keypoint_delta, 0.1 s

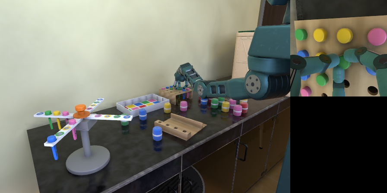R 238 383 1323, -2 87 49, 3 49 -87, 13, tips 0 -8 147, 16 9 151, -16 9 151. Base. Camera 475, -1 32 95, 100 4 0

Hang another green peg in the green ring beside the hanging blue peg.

R500497500500506489500494511t500500500i486492492m514492492 B500500500
